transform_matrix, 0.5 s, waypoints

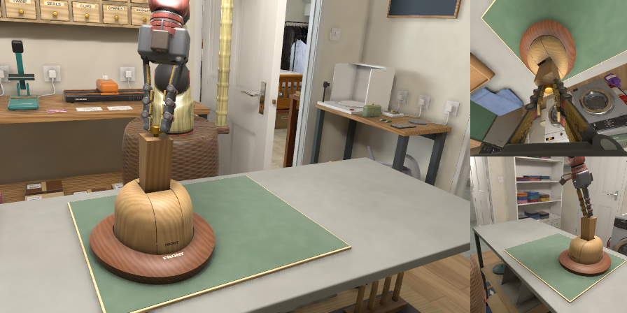R 694 -18 271, 32 -9 -94, 18 98 -3, 20. Base. Camera 1430 21 453, -94 15 -32, 14 99 6
matrix: -0.930 0.177 0.322 0.694 0.157 0.984 -0.086 -0.018 -0.332 -0.029 -0.943 0.271; gripper: 0.020
base: 0.000 0.000 0.000

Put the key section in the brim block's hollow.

matrix: -0.933 0.176 0.314 0.696 0.165 0.984 -0.060 -0.023 -0.320 -0.004 -0.947 0.268; gripper: 0.011
